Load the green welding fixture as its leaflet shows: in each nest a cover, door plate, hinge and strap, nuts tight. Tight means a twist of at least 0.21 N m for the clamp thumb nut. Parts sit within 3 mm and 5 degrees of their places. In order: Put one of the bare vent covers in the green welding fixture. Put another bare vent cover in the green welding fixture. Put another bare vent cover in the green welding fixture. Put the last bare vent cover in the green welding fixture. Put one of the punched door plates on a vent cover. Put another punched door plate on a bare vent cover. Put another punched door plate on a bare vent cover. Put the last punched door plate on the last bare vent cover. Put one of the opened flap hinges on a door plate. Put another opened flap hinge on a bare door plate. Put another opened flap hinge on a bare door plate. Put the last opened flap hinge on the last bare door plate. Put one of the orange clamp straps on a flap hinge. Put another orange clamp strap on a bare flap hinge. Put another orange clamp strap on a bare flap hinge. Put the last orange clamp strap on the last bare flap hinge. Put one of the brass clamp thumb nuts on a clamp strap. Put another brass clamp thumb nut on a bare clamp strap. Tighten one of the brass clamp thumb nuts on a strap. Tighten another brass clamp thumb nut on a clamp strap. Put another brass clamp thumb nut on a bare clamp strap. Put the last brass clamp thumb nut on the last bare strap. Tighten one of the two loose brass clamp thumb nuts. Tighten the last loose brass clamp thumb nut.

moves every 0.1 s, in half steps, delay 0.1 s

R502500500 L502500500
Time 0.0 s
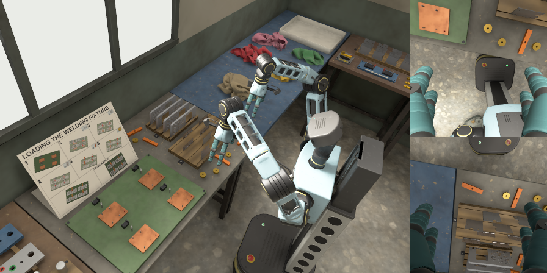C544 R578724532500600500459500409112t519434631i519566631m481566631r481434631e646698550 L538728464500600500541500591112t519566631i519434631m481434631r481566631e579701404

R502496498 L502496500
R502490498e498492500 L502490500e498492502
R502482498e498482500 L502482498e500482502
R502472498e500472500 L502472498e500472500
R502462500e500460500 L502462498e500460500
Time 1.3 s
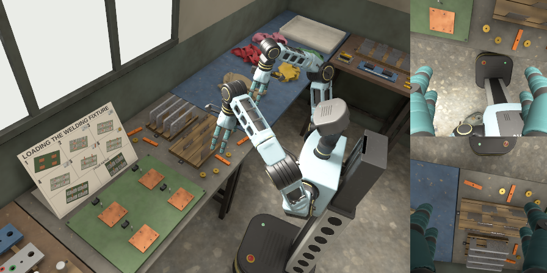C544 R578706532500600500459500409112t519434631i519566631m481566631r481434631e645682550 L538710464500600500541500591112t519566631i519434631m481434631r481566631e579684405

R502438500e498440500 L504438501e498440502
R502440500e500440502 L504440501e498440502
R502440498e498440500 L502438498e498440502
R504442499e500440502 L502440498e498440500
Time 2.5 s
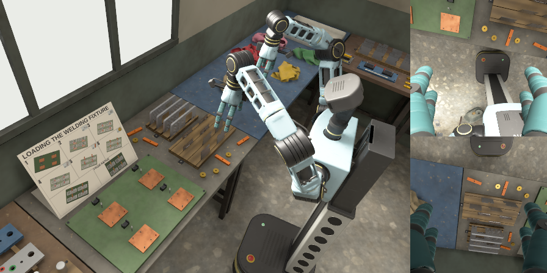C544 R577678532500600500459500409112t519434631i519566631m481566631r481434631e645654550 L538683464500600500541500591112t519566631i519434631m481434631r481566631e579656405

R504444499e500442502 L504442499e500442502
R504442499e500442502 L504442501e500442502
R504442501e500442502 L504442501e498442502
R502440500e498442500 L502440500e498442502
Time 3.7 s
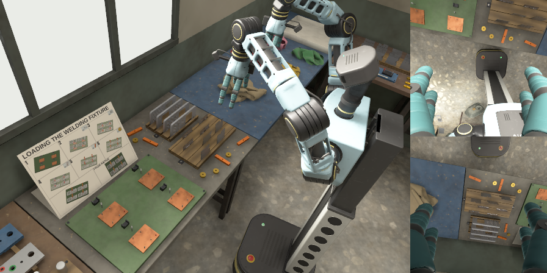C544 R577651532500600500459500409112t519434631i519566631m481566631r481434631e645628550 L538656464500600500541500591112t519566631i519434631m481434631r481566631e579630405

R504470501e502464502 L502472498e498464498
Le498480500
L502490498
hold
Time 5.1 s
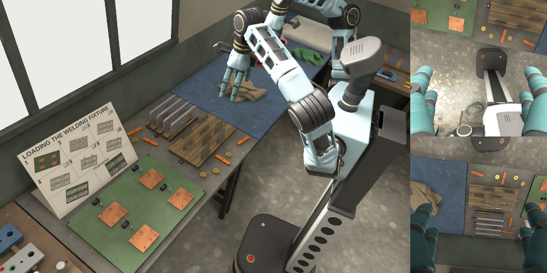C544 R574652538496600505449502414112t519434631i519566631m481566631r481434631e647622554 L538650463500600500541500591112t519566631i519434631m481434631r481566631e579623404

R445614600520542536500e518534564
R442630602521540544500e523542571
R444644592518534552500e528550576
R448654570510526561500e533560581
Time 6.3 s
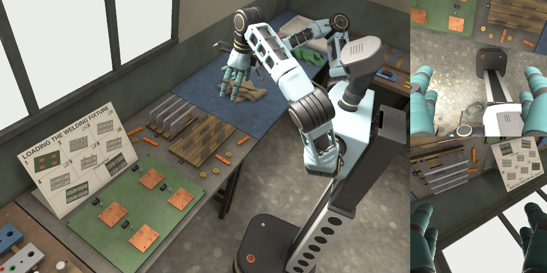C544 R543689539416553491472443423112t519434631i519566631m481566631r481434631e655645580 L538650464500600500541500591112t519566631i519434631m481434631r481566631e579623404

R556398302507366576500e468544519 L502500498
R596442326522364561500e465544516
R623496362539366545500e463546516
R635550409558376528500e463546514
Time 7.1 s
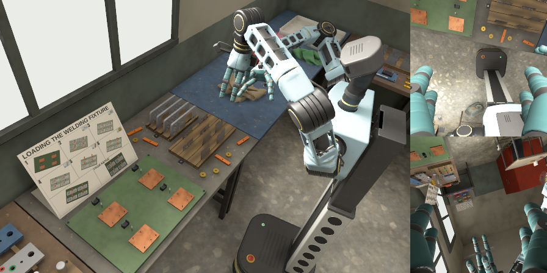C544 R568684496476543413590476463112t519434631i519566631m481566631r481434631e645658586 L538651464500600500541500591112t519566631i519434631m481434631r481566631e579623404

R535632630605462489500e471534503
R516614649604478487500e473530502
R502592657599492488500e474528500
R494568655593504489500e478526500
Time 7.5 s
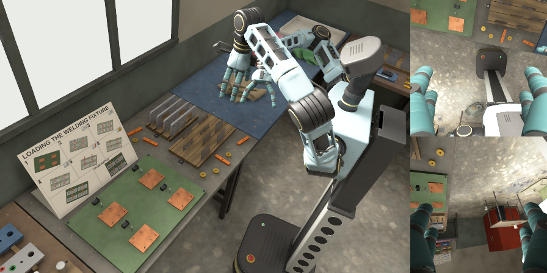C544 R575703512495578438595486474112t519434631i519566631m481566631r481434631e643663586 L538650464500600500541500591112t519566631i519434631m481434631r481566631e579623404

R492548647583510492500e484524501
R492530631572514494500e484520499
R494516610560516496500e488518500
R495508588549514496500e486510498
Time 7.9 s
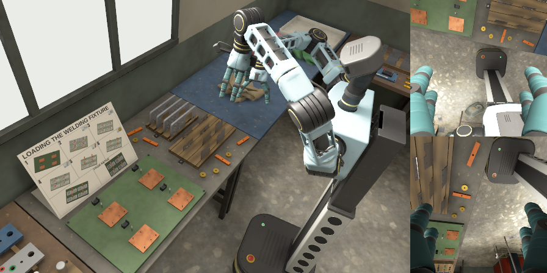C544 R574713536499597476594493466112t519434631i519566631m481566631r481434631e641667587 L538651464500600500541500591112t519566631i519434631m481434631r481566631e579623404

R498502562535512498500e490508498
R500500538523508498500
hold
hold
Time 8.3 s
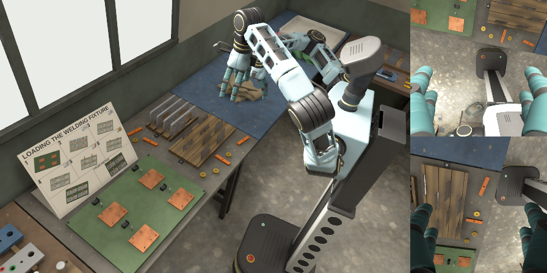C544 R574714549500600498591499459112t519434631i519566631m481566631r481434631e640669587 L538650464500600500541500591112t519566631i519434631m481434631r481566631e579623404

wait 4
R502498498
hold
R503498496
hold
hold
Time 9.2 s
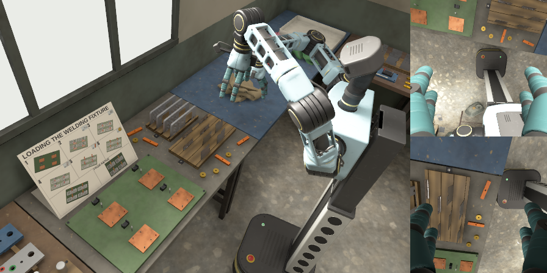C544 R574714549500600500591500458112t519434631i519566631m481566631r481434631e640668587 L538650464500600500541500591112t519566631i519434631m481434631r481566631e579623404

R502498498
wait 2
B502502498
B508510493
B517522484
B526533476
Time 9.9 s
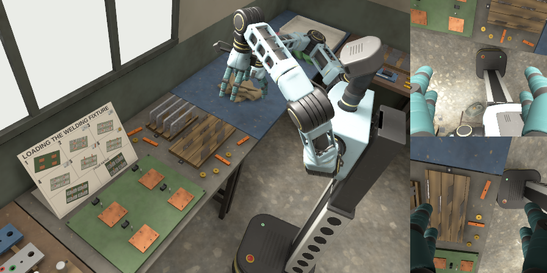C544 R573714549500600499590500457112t519434631i519566631m481566631r481434631e637668584 L537650465500600500543500590112t519566631i519434631m481434631r481566631e573623404

B533541470
B538546466
B539548464
B537545466
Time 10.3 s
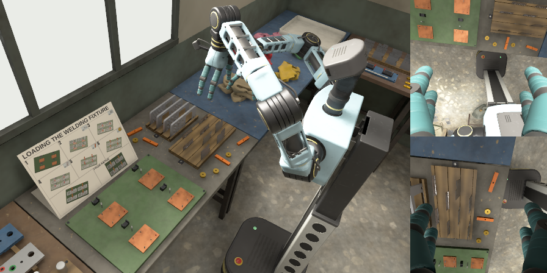C544 R561714546500600500587500450112t519434631i519566631m481566631r481434631e630668578 L518651464500600500549500587112t519566631i519434631m481434631r481566631e554623402

B532539470
B525531477
B516520485
B508509494
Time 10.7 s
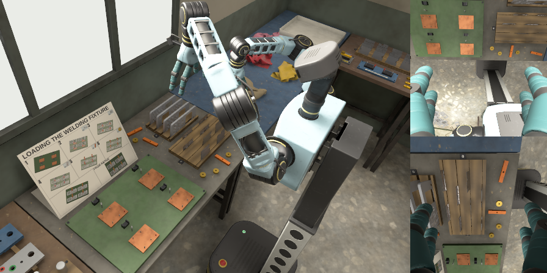C544 R548714544501600500582499443112t519434631i519566631m481566631r481434631e621668569 L498651467500600500557500582112t519566631i519434631m481434631r481566631e527623401

B507508499
B513516500
B523527500
B531536500
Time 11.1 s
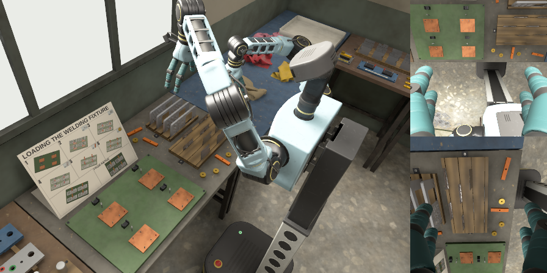C544 R547714544499600499582500442112t519434631i519566631m481566631r481434631e617668568 L497650467499600500558501582112t519566631i519434631m481434631r481566631e523623400

B538543500
B541547500
B542548500
B539546500
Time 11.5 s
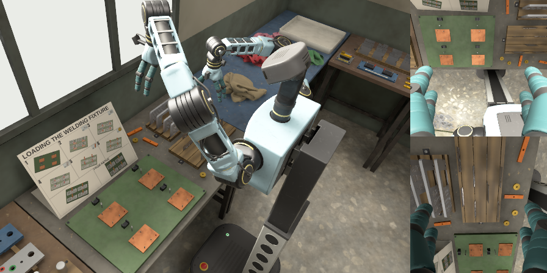C544 R522714538501600500582499442112t519434631i519566631m481566631r481434631e594668563 L471651461500600500558500582112t519566631i519434631m481434631r481566631e501623395

B535540500
B528532500
B520523500
B510512500
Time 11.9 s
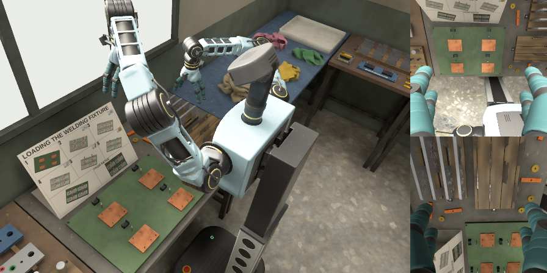C544 R501714532500600500582499442112t519434631i519566631m481566631r481434631e573668558 L450651455500600500558500582112t519566631i519434631m481434631r481566631e479623390

hold
hold
hold
hold
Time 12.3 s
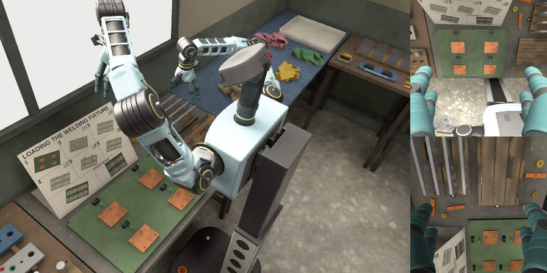C544 R498714532500600500582500442112t519434631i519566631m481566631r481434631e570668557 L447650455500600500558500582112t519566631i519434631m481434631r481566631e476623389

hold
hold
hold
hold
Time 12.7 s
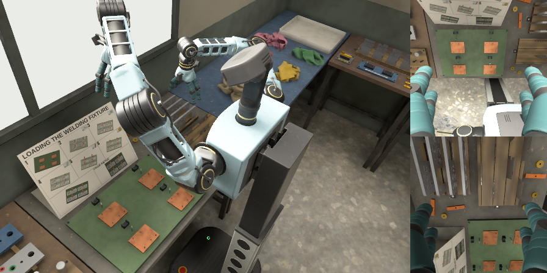C544 R497714532500600500582499442112t519434631i519566631m481566631r481434631e569668557 L446651455500600500558500582112t519566631i519434631m481434631r481566631e475623389

hold
hold
hold
hold
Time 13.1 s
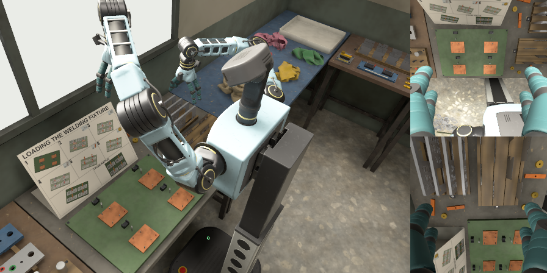C544 R498714532500600500582500442112t519434631i519566631m481566631r481434631e569668557 L447650455500600500558500582112t519566631i519434631m481434631r481566631e475623389

hold
R497502506t500502500i500498500m500498500r500502500 L508512501t500498500i500502500m500502500r500497500e490506498
R494508513t500512500i500488500m500488500r500512500 L511524506t500495500i500505500m500505500r500495500e479514494
R486514520t500512500r500512500 L516542513t500495500i500505500m500505500r500495500e471520493
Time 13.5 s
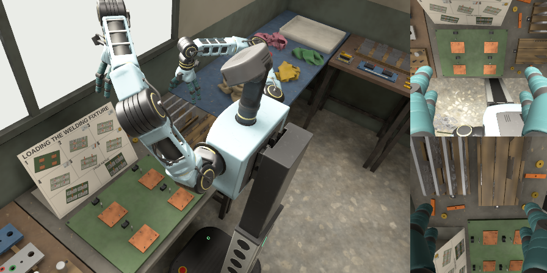C544 R497714532500600500582500442112t519435631i519565631m481565631r481434631e569668557 L447651455500600500558500582112t519566631i519434631m481434631r481565631e475623389

R481518527t500511500i500489500m500489500r500511500 L517556517t500493502i500510503m500510503r500490503e465524492
R476522533t500511500i500489500m500489500r500511500 L521566522t500499500i500501500m500501500r500499500e459530493
R473526538t500511500i500489500m500489500r500511500 L525572522e462528496
R473528540t500511500i500489500m500489500r500511500 L527576523
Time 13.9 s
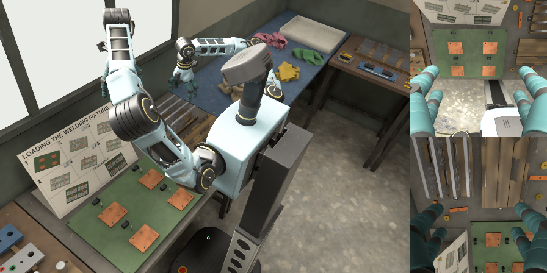C544 R494717537500600499581499442082t519452631i519550632m481550632r481450632e567670557 L450660458500600500558500582101t519559632i519441632m481441632r481558632e469627387

R471530542t500511500i500489500m500489500r500511500 L529576523i500499499m500499499
R471532542t500511500i500489500m500489500r500511500 L528578525e471522505
R470532544t500511500i500489500m500489500r500511500 L528578525e470524511
R470534544t500512500i500489500m500489500r500511500 L526578525
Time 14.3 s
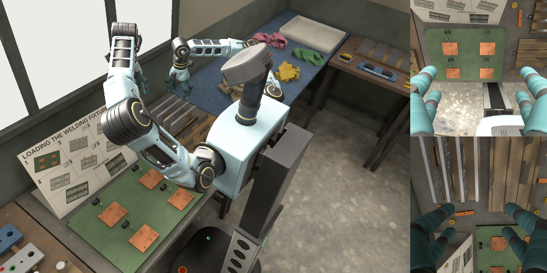C544 R490721543501600499582499442059t519464631i519539632m481539632r481461632e565671556 L453670461500600500558501582104t519560631i519440631m481440631r481561631e466629387

R470534544t500512500i500488500m500488500r500512500 L526578525
R471536542502498502500t500513499i500487499m500487499r500513499 L526576525
R473536540t500506499i500487499m500487499r500513499 L528576525
R473538540t500505500i500494500m500494500r500506500 L528576525
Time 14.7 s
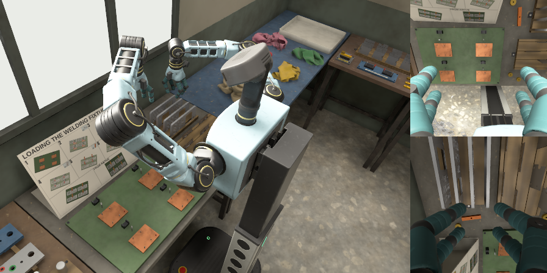C544 R485727550501600499582499442030t519479631i519525632m481525632r481475632e562673556 L457682466500600499558501582104t519561631i519440631m481440631r481561631e463632389

R473538540i500495500m500495500r500505500 L528578525
R473540540t500505499i500493498m500493498r500507498 L526578525502498500500e491508531
R473540538t500501500i500499500m500499500r500501500 L526578525e492508533
R474542536i500499500m500499500r500501500 L526576525e494508535
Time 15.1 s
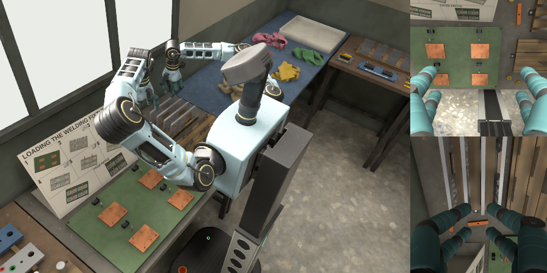C544 R481733556500600499582499443016t519484631i519517631m481517631r481483631e558676555 L461694470500600499558501582104t519561631i519440631m481440631r481561631e461634393

R476544534i500501501m500501501r500499501 L529578523e491512539
R478546533 L526578525e491514543
R479548531 L526578525e492514545
R481552527 L526578525
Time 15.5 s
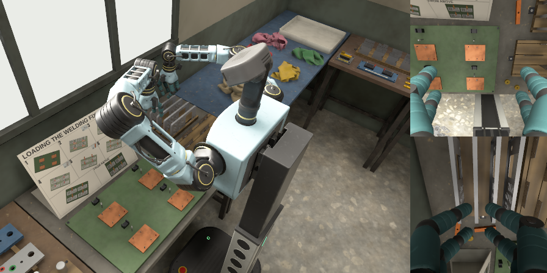C544 R477740562500600499582499443016t519484631i519516631m481516631r481484631e553679554 L465706474500600500557501582104t519561631i519440631m481440631r481561631e460635399

R484552522 L527578523
R489552516 L527574523
R492546511 L525570522
R497542506 L521560520
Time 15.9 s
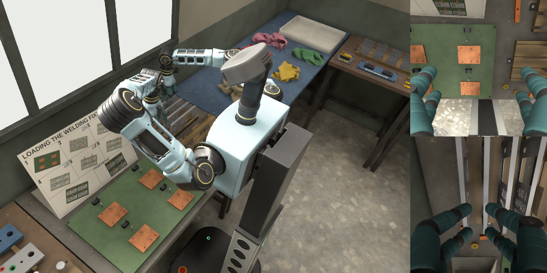C544 R474748566500600499582499443016t519484631i519516631m481516631r481484631e549683552 L469718478500600500557501582104t519561631i519440631m481440631r481561631e459637406

R500534500 L518550515
R500524498 L513532508
hold
L504506499
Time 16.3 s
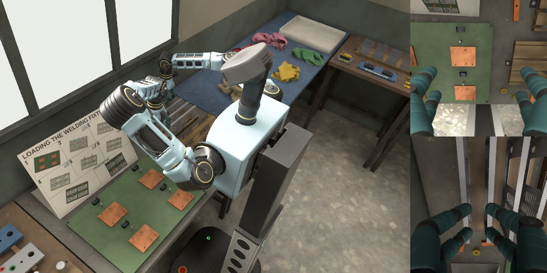C544 R474754567500600499582500443016t519484631i519516631m481516631r481484631e548685551 L471727481500600500557500582104t519561631i519440631m481440631r481561631e459640412

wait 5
L501498496
hold
hold
hold
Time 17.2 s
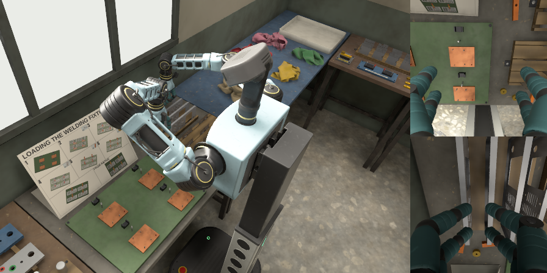C544 R474754567500600500582500443016t519484631i519516631m481516631r481484631e548686551 L472728481500600500557500582104t519561631i519440631m481440631r481561631e459640412

R488508508502498500500
R475520518
R472538520
R477552516
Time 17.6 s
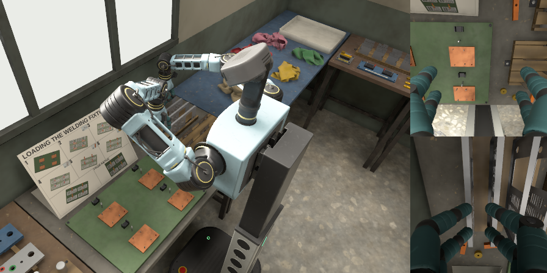C544 R471756569500600500582500443016t519484631i519516631m481516631r481484631e546686550 L472728481500600500557500582104t519561631i519440631m481440631r481561631e459640412

R487556508
R495554503
R503544496
R507534495
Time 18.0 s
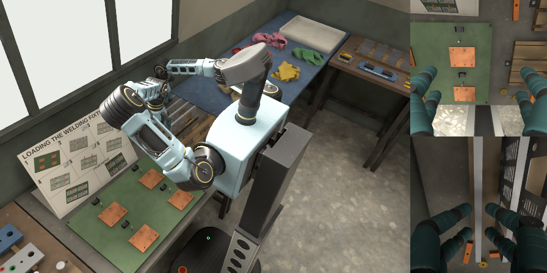C544 R469765571500600500583500444016t519484631i519516631m481516631r481484631e540691546 L472728481500600500557500582104t519561631i519440631m481440631r481561631e459640412

hold
R505510495
hold
hold
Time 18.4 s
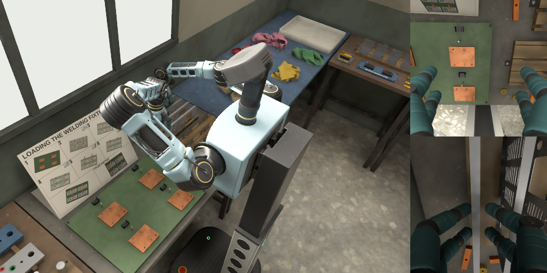C544 R469768570500600500583500444016t519484631i519516631m481516631r481484631e540693546 L472728481500600500557500582104t519561631i519440631m481440631r481561631e459640412

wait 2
Rt500505500i500494500m500494500r500506500
hold
Rt500505500i500494500m500494500r500506500
Rt500505500i500494500m500494500r500506500
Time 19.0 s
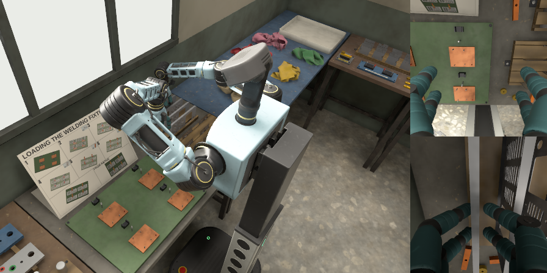C544 R470768570500600500583500444009t519488631i519512631m481512631r481488631e540693546 L472728481500600500557500582104t519561631i519440631m481440631r481561631e459640412

Rt500505500i500494500m500494500r500506500
Rt500505500i500495500m500495500r500505500
Rt500504498i500493497m500494497r500507497
Rt500509495i500485492m500485492r500515492
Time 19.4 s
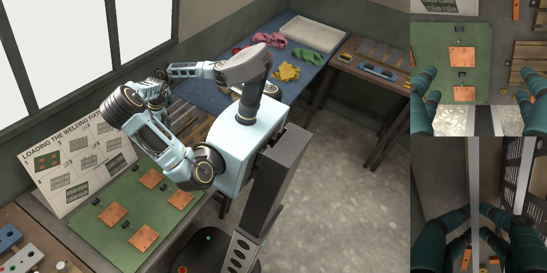C544 R470768570500600500583500444000t519493632i519507632m481507632r481493632e540693546 L472728481500600500557500582104t519561631i519440631m481440631r481561631e459640412

Rt500514492i500477486m500477486r500523486
Rt500514492i500478486r500522486
hold
Rt500513493
hold
hold
hold
R503496496
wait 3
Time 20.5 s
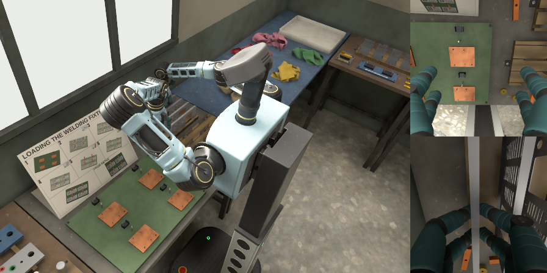C544 R470768570500600500583500444000t519494630i519506631m481506631r481494631e540693546 L472728481500600500557500582104t519561631i519440631m481440631r481561631e459640412

R502466498 L509502508
R502434498 L517506519
R502390498 L529510535
R503360494496502499500 L538514549
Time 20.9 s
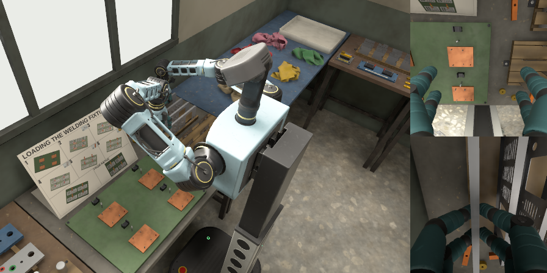C544 R470761570500600501583501444000t519494630i519506631m481506631r481494631e542690547 L473728484500600500557500582104t519561631i519440631m481440631r481561631e460641415

R510348479481514495500 L545518560e525514571
R515356460459530491500 L548520565
R521394433434548485500 L545518560
R527436411414560481500 L538516551
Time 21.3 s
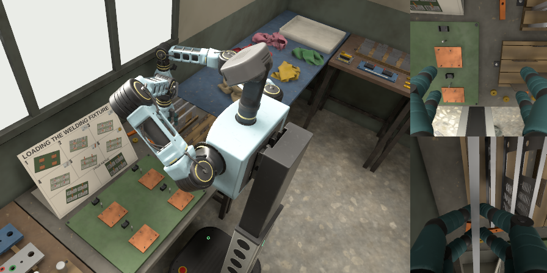C544 R471742567501599490577493437000t519494630i519506631m481506631r481494630e543683549 L479731492500600500557501582104t519561631i519440631m481440631r481561631e463642423

R529474399400568479500 L525510533
R529498397394572478500
R529510399392574478500
R527518399392576478500
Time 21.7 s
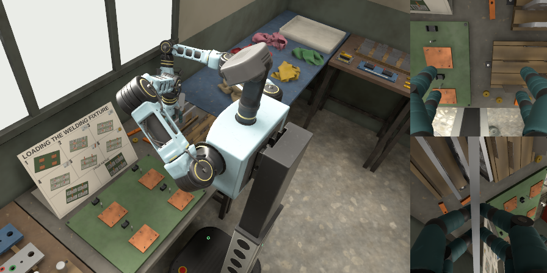C544 R474737552497582443550452428000t519494630i519506630m481506631r481494630e545686549 L483733497500600500557500582104t519561631i519440631m481440631r481561631e466644430

R525522399392576478500e596590522
R523524398392576478500e611590517
R521526390390576477500
R514528383394574478500
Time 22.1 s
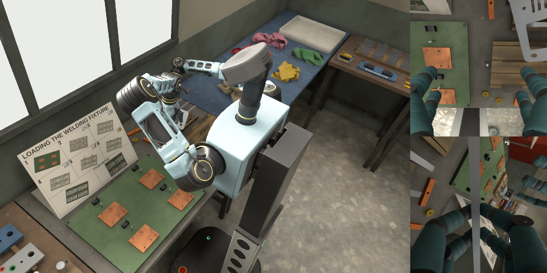C544 R477740536474543414519414452000t519494630i519506630m481506631r481494630e558699553 L483733498500600500557500582104t519561631i519440631m481440631r481561631e466645430

R498524380408564480500
R482518388428550484500
R481510418453532490500
R486506451
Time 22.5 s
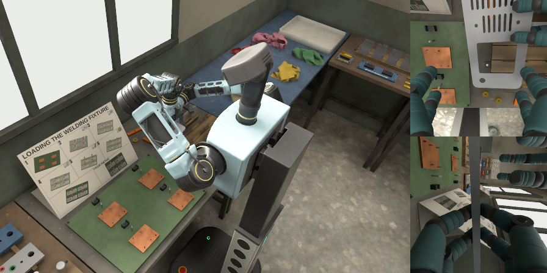C544 R475743519448506415502400492000t519494630i519506630m481506631r481494630e573711552 L483733497500600500557500582104t519561631i519440631m481440631r481561631e466645430

hold
R499500492496504499500
hold
hold
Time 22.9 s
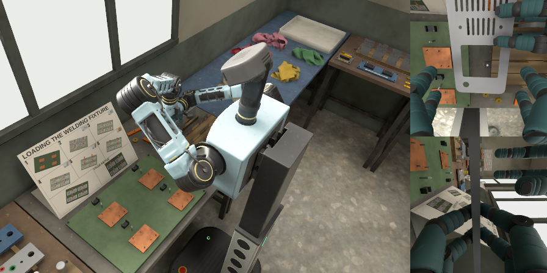C544 R474744515443500418500400500000t519494630i519506630m481506631r481494630e575715550 L483733498500600500557500582104t519561631i519440631m481440631r481561631e466645430

R501498496t500512494m500478486
hold
hold
R499500496
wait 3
L498514498505500495500
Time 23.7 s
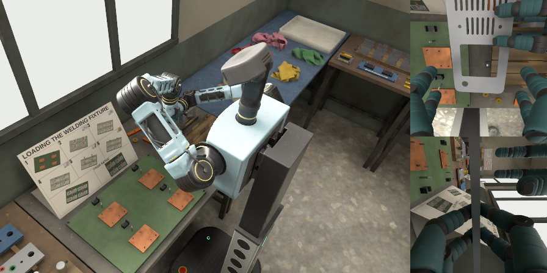C544 R473744515443500418500400500000t519494630i519506630m481506630r481494630e575715550 L483733497500600500557500582104t519561631i519440631m481440631r481561631e466645430

R501498496 L496530497510500491500
L496544497510500489500
L498550498508500491500
L502546498
